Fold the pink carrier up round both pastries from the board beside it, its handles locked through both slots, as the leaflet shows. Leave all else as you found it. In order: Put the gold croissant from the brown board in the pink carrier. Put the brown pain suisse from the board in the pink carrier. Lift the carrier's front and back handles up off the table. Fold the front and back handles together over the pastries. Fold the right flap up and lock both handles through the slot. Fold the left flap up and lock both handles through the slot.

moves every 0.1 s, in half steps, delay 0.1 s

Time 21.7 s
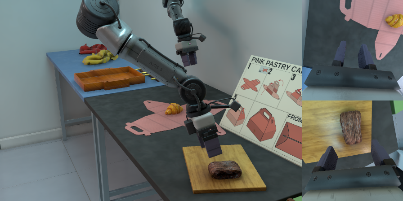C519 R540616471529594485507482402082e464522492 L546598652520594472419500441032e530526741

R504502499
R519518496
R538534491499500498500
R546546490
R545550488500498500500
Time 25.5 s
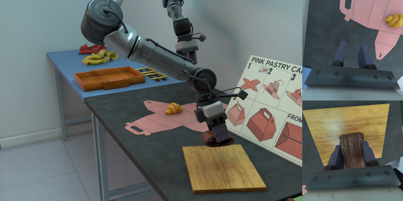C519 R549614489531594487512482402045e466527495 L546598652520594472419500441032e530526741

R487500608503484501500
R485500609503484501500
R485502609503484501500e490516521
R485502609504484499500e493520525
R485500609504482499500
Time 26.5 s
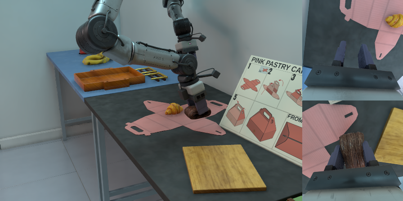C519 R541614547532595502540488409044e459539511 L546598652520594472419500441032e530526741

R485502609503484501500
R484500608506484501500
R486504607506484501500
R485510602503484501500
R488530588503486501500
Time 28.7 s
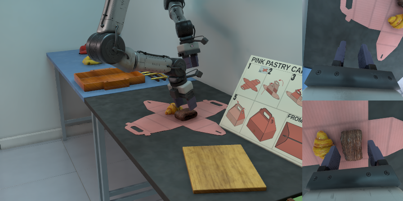C519 R534624588528595512565491424066e462552533 L548601651518595476419500441032e532530739

R443474466486448505500 L532544483511500509500
R432498461487442506500 L531546481513500508500
R430510458487440506500 L532546480513500508500
R432516457487440506500 L534544482512500511500
R433516459487442506500 L535540483511500509500
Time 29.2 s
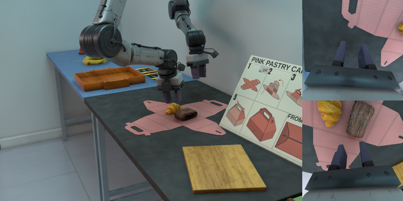C519 R519618579518598511592487463031e461543516 L556613646510599486419500441032e538541728

R433516459486442507500 L534538482512500507500
R430516458486442507500 L532536480510500508500
R431518455487442506500 L534532479509498506500
R429518457487442506500 L537526480508500504500
R428522455487444506500 L534520482505500504500
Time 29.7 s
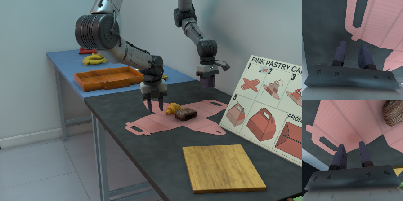C519 R501622568507600506598492518031e461535505 L566624641503600496419500441032e545549717

R426524456490448507500 L532516483504500502500
R437524461495460506500 L526512485502500503500
R452520470497472507500 L518508488501500502500
R474512484499484503500 L509504496
hold
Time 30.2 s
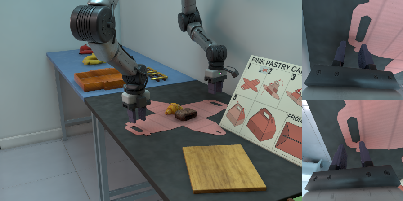C519 R484628557501600500582500557031e459529500 L573628636500600499419500441032e550553709

hold
L500500500
hold
hold
R492518510 L509516489
R485534517 L517534476
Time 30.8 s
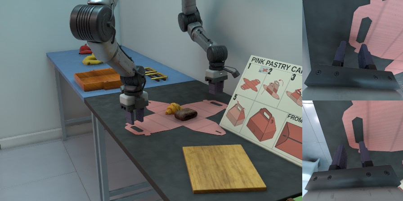C519 R483628556500600500581500559031e459528499 L573628636500600500419500441032e550553709

R485540517 L519540475
R490536510 L512538482501500502500
R495532506 L508534490
R497526502 L503528498
R501514502 L500514500
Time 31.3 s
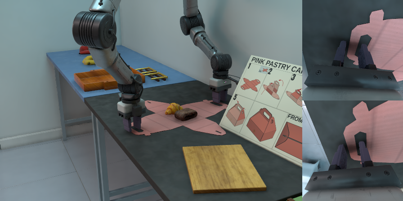C519 R480638559500600500581500559031e459534505 L577638631499600500419500441032e552556701

hold
R500504500500500500468 L498504501500500500468
R500506500
L500506500
hold
hold
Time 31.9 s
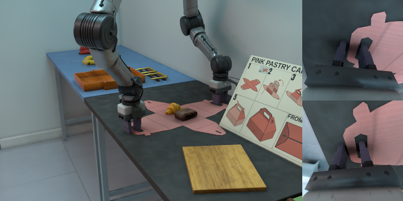C519 R480639560500600500581500559028e460535506 L577639631500600500419500441032e552556700

hold
hold
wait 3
R496502508500502500500 L499502503500502500500
R490500514500504500500 L498498501500504500500
R483498524500506500500 L497498502500506500500
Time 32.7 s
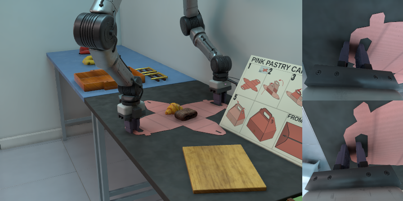C519 R479639560500600500581500559019e460535506 L577639631500600500419500441018e552556700

R481498525500506500500 L496498501500506500500
R483498521500506500500 L497500499500506500500
R489500515500504500500 L498500497
R492500510
L498500501500500500500
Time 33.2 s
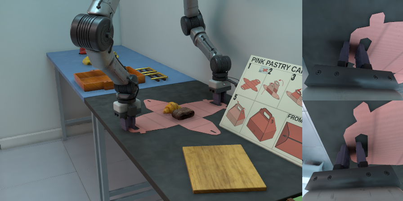C519 R475639565500600500584500554019e457536509 L576639631500600500416500446018e553556700

R500500500
hold
R500500500500500500500
R495500506500502500500 L499500498500502500500
R490500514500504500500
R485500520500506500500 L497500499500504500500
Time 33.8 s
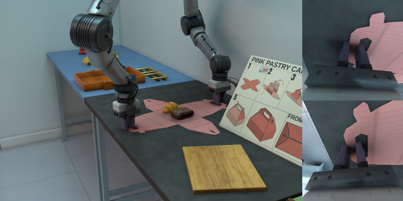C519 R474639566500600499585500553019e456536510 L576639631500600500416500446018e553556701

R481500522500506500500 L496500501500506500500
R483500521500506500500 L494500499500504500500
R487500516 L496500498500504500500
R494492509497502507500 L499492498504502495500
R499482503493500512500e514504495 L500482500507500488500
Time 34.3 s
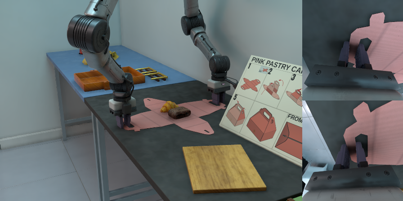C519 R470639571500600499587500549019e453538513 L575639631500600500413500451018e553556701

R504468502490500517500 L497468499510498483500
R504460502489500520500 L496458498511500480500
R506456505489500520500 L494456495511500480500
R511456505489500520500 L490456492511500480500
R515456507491500518500 L484456491509500484500
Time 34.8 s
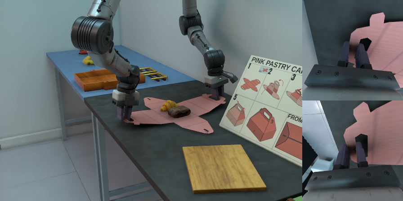C519 R471630572484598490586519548019e457539512 L575630631516598509414519452018e550556701

R518458509493500515500 L482458491508500487500
R521458512495500511500 L479460488507500488500
R526460514496500508500 L475460485505500489500e490502492
R531464517496500508500 L469464483503500493500
R538468520497500507500 L465468480502500496500
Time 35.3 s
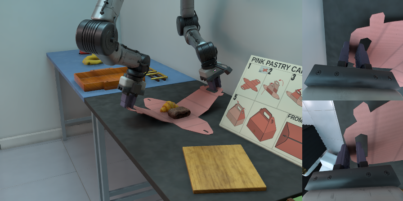C519 R474619574470594483582535545019e460541513 L571618628530594518418535454018e546557699

R543474524 L460472477499500498500
R543476524 L456476474
R539474522504500495500 L457474476496500505500
R537470518504500492500 L463472477494500509500
R538470520507500488500 L464470479492500510500
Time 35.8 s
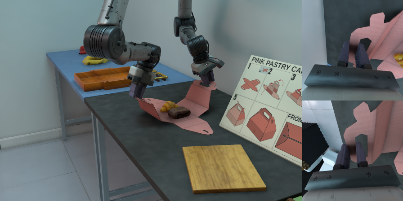C519 R483610579467593481581538545019e465545517 L562610623532593519419537455018e541558696

R538472520507500488500 L464472479492500510500
R531480517507500488500 L469480483492500510500
R525488515508500490500 L477488487492500510500
R515494507505500494500 L487494492
R504498502 L498500497497500502500
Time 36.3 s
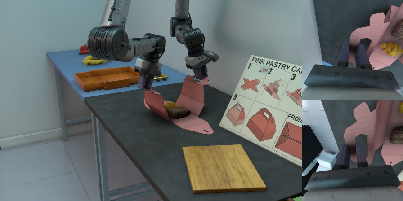C519 R492604584476596486584528547019e467546518 L554604619524596514416528453018e537558694

R483508492 L517508508
R464516483 L535516520
R454524476 L544524526
R453528474499500503500 L545528527501500497500
R460528477 L539530522
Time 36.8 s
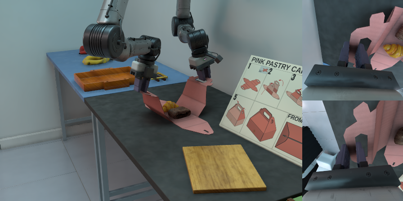C519 R486607581477596487584526547019e463543515 L559607622523597513416526453018e540558697

R470524484498500501531 L530526516499500498531
R484514491 L516514509500500500500
hold
hold
R500500500
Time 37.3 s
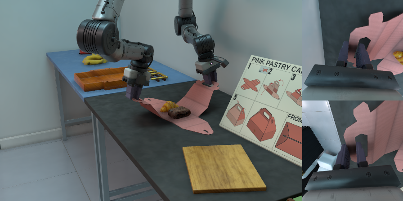C519 R480612577476596486584528546019e460540513 L566612625524596514416527453026e544557699

hold
hold
hold
hold
hold
R502498496509502496540 L499500503491502504540
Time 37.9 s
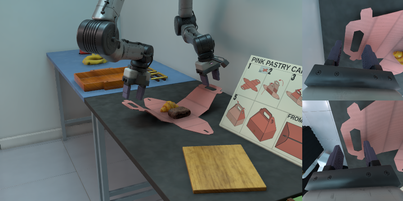C519 R480612577476596486584528546050e460540513 L566612625524596514416527453049e543557699

R503498493519504492540 L499498506481504508540
R503498491527506486540 L498498511475506513540
R503498491530506484540 L496496512470506516540e519474560
R504496488532508483540 L496496512466508518538
R505494489535508483535 L496494512465508517500
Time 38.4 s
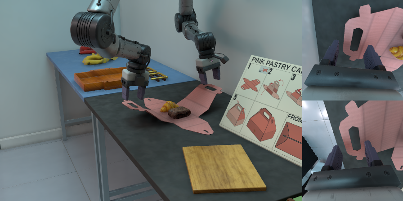C519 R480611575484599504587512547059e457533505 L565611627515599496413512453065e546553709

R504494488535508483500 L496494512465508517500
R504494488534508482500 L496494512467508515500
R504496488534508482500 L499494513467508515500
R504496488535508483500 L496496512466508518500
R505500487535508483500 L495500513466508518500
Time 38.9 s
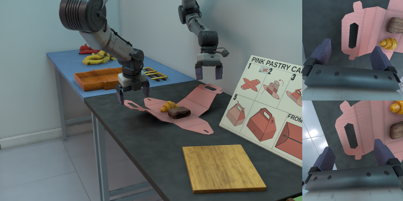C519 R481610572501594535590484540094e453520495 L564609631499594465410484460094e552544724

R505508489533506485500 L497508514468506517500
R502500506491498504500 L503498501500500500500
R500494510478496510500
L501500502500500500500
hold
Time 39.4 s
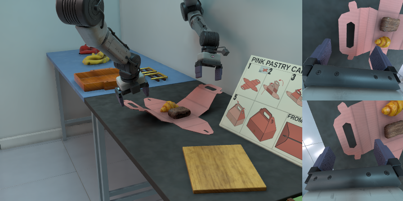C519 R481610571506590544590477536094e453517493 L563609631493590457410476464094e554541727

hold
Le492502498
Le466508497
Le441512492
Le430514487
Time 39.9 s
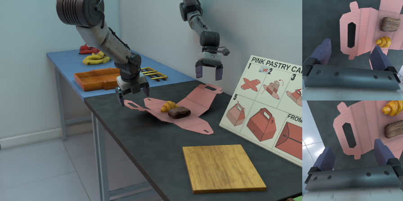C519 R482610571506590543590477536094e453517493 L564609631494590457410476464094e551542727

Le427514482
Le426512478
Le443508481
hold
hold
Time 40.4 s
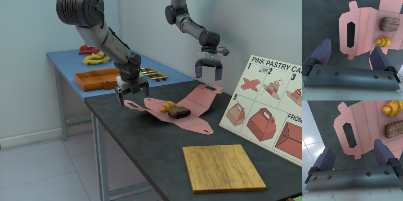C519 R481610571506590543590477536094e453517493 L563609631493590457410476464094e534545722

R503500501502500499500 L502500503498500501500
R502498496507502495500 L501498504492502503500
R503498493516504491500 L501496509484504509500
R503506493524504489500 L498506511478504510500
R505520494524504489500 L499520513476504511500
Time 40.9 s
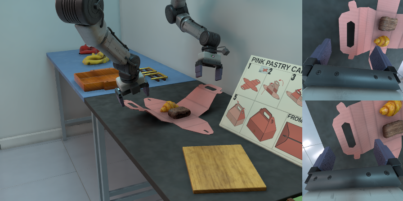C519 R482610570509587548590472533094e453515492 L564609632490587452410471467094e536543725

R508540497516504491500 L495540506484504509500
R516552506 L489552495
R531532517 L468532481
R547498526 L450498473
R547466526 L453466474e449502493
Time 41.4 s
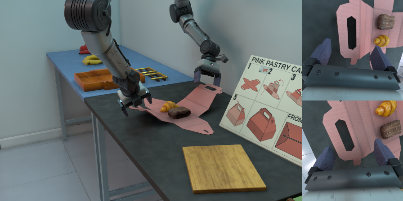C519 R486618571516580558589463527094e458521494 L560618632484580442411463473094e539543725

R539446522 L461446478
R536440521 L461442478
R543444524 L457446476
R548452528 L452452472
R551456528 L449456472
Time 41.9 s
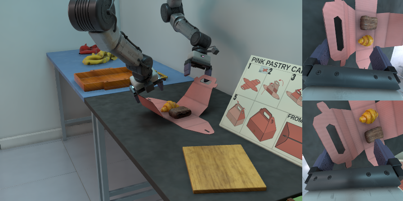C519 R498606578516580558589463527094e461520492 L549605625484580443411463473094e527542724

R555462530 L445462470
R559468533 L443468466
R560474534 L440474466
R561480536 L439480464e438494470
R564486536 L436488464
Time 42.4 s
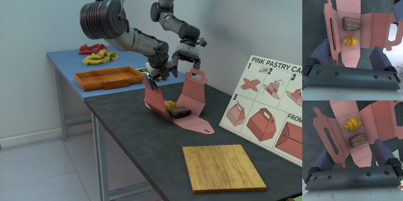C519 R512596586516580558589463527094e469527494 L534596617484580443411463472094e514542719

R563490535 L437494465
R555494530 L445496470
R544496526 L456498474499500498500
R525498515 L477506484503496493500
L495514493507490485500
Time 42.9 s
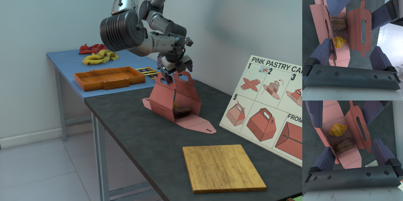C519 R527594595516580558589463527094e481535500 L519594608485580442411463472094e500540711

L505522497512486479500
L507524495516484474500
L508524497517482471500
R502500496 L506522498515482473460
R509502484496496505500 L504518499513486477460
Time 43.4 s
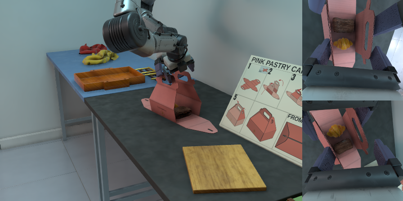C519 R528594595516580558589463527094e481536500 L520599607508587451410485458094e485534701

R516504470490490514500 L504514499510490483460
R524504454488486521500 L504510499506494491460
R528506442486484526500 L502506499502498496490
R533510431484484530500 L502504499500500500490
R537514426485484527460 L502504499500500500490
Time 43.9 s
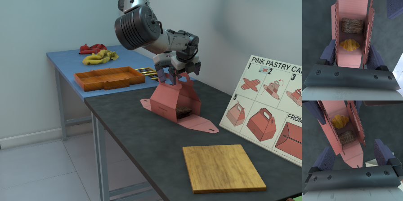C519 R533595586499586552590478538094e492532495 L520602607523588459413500451064e477530693

R542524420489486522460 L503504501500500500490
R542536413491488518460 L500504500500500500490
R545546413496494512500 L500502500500500500490
R547550417499498506460 L500502500500500500490
R546554418501500502460 L498504501500500500460
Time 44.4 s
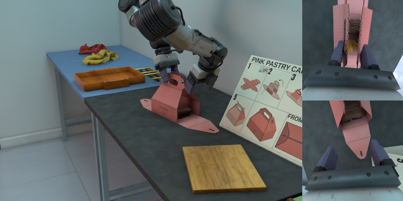C519 R544602564477588542587499549076e505525491 L521603607523588459413500451040e477530693

R545556421500500500460
R541560428500500500460 L500502500
R535566437501500502464 L500502500
R524574457
R514580474
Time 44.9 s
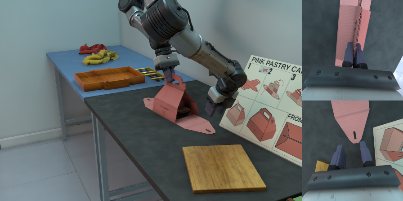C519 R556618544475587544587500549031e510528494 L520604607523588459413500451004e477530693

R505572489
R502556496499500498500
R502530499
hold
R499500498
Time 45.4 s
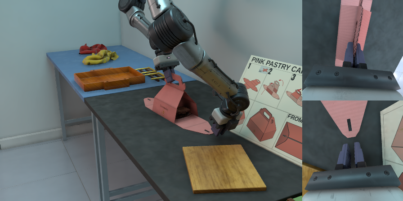C519 R558634541475586544587500549013e514536504 L520604607523588459413500451003e477530693

hold
hold
hold
L500482500
L500462500
L500452500
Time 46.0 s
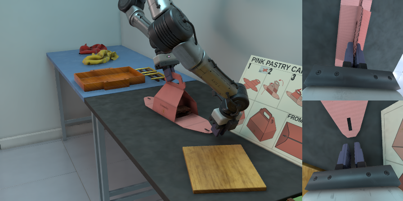C519 R557634540476587543587500549013e514536503 L520601607523588459413500451003e477530693

R499500503 L500452500
R495500511 L500454500
R489500522 L500462500
R484498526e497498495 L500478500
R485496525
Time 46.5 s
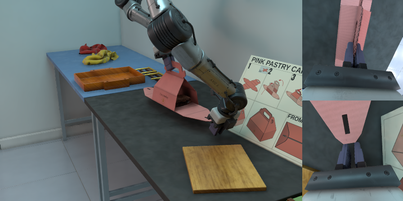C519 R556634544475587543587500549013e513536503 L520590607523588460413500451003e473525694

R493492512 L502504499
R498490504 L500512500
R498486504 L500522500
R496482505500498500500 L500530500
R494482509 L500534500
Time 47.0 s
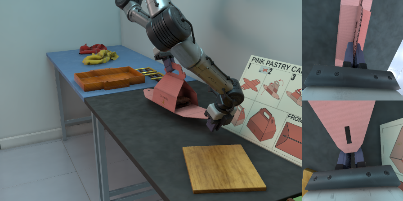C519 R554631546476587543587500549013e512535502 L520593607523588460413500451003e474526694

R492484513 L500538500
R491484518 L500536500
R488480521 L500532500
R485470527 L500524500
R481460532 L500518500
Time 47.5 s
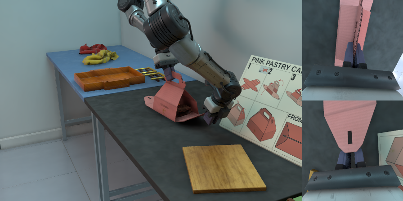C519 R552626551475587543587500549012e510533499 L520603607524588459413500450003e476529693

R477450540 L500512500
R472444548 L500512500
R470448555 L500514500
R469456560503500501511 L498514501
R466468560
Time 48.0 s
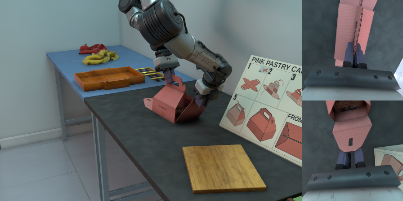C519 R545613563476587543587500549013e506529495 L520606607524588459413500450003e478531693

R466478557
R471486549500500500500e501510509
R478492542
R483496531
R485498525
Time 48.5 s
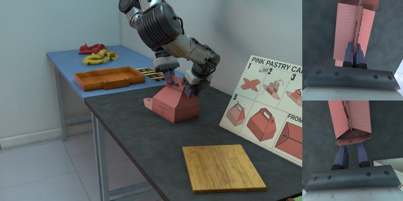C519 R537608576476587543587500549024e505532497 L520606607524588459413500450003e478531692

R493500515
hold
hold
hold
L496506498
L493508497
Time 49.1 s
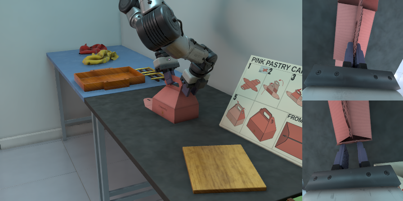C519 R536608579475587544587500549024e505533498 L520606607524588459413500450003e478531692

L493508497
hold
hold
hold
R496500508
R491502516 L500502500
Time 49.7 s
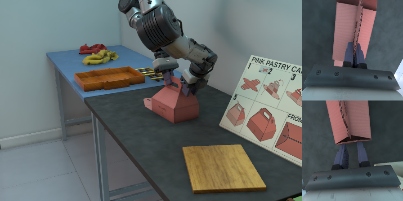C519 R536608579475587544587500549024e505533498 L520607606524588459413500450003e477531692

R489504520
R488504518
R490506517
R488508521 L500502500
hold
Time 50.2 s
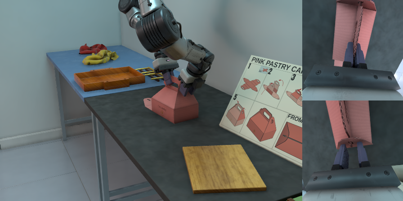C519 R533609583476587543587500549024e505535500 L520607606523588459413500450003e477531692

R495502506
hold
hold
R497482502498500501503
R497458499497500499500
R498440501496500498500
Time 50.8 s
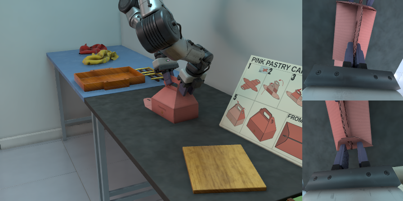C519 R533608584475587543587500549024e505535500 L520607606523588459413500450003e477531692

R496436508496500498500
R483454531
R470476552
R468492553500500500500
R477496540
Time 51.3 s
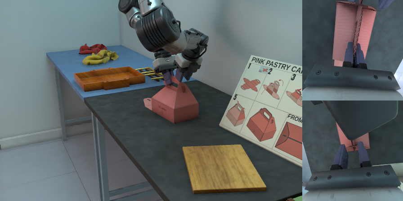C519 R529595590477588541587500549027e505535500 L520607606523588459413500450003e477531692

R488498521
R496498508
hold
hold
L500502500500500500520
hold
